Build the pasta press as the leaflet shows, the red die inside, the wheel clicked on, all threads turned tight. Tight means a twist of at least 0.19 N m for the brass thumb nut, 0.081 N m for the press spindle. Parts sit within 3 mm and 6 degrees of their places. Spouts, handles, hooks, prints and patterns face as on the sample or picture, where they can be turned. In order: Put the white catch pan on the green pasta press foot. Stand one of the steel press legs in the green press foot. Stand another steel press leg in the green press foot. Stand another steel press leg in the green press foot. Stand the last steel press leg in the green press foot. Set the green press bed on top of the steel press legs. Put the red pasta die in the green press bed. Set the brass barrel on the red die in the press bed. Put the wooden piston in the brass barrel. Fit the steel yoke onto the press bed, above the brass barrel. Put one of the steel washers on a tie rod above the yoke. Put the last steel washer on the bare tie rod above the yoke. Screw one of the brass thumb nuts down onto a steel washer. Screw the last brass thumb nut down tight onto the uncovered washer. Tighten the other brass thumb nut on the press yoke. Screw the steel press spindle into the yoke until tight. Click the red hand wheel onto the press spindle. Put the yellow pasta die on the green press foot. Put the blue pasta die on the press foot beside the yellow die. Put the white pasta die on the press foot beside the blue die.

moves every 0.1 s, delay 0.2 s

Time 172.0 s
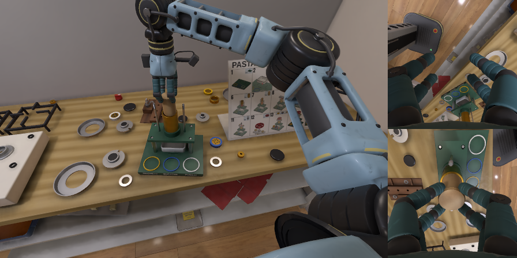C546 R483576358499600500496500400017t519483629i519516629m481516629r481481630e552536328 L419561257500600500426500568049t519533631i519467631m481467631r481533631e380539200 E471546

Ri502464476m502465479r502538476
R501501499i502464476m502465479r502538476
R501506499i502464476m502465479r502538476
R501513499i502464476m502465479r502538476
R501518499i502464476m502465479r502538476
R501519499i502464476m502465479r502538476
R501519499i502464476m502465479r502538476
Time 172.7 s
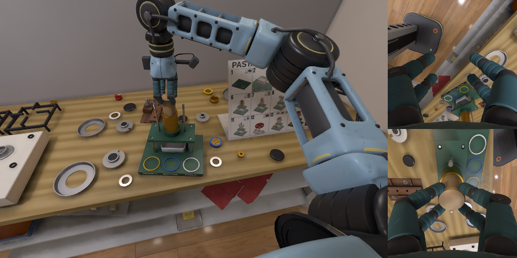C546 R483579358499600500496500400017t519483629i519516629m481516629r481481630e553538329 L419561257500600500427500568049t519533631i519467631m481467631r481533631e380539200 E471546

R501518499t499516493i502470482m502472485r502532482
R501515499t499513495i502474486m502476488r502528486
R502510500t499510496i502479490m502482492r502522490
R501506500t500504499i501493498m501493498r501508498
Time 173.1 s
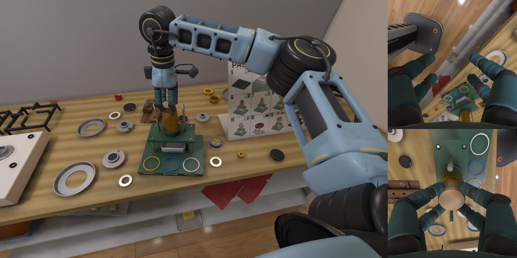C546 R482585358499600500496500400018t519482629i519516629m481517629r481481630e554541329 L419561257500600500426500568049t519533631i519467631m481467631r481533631e380539200 E471546

R501502499t500499500i500501500m500501500r500499500
Rt500498500i500503500m500503500r500497500
Rt500496500i500504500m500504500r500496500
Rt499493501i500508500m500508500r500494500
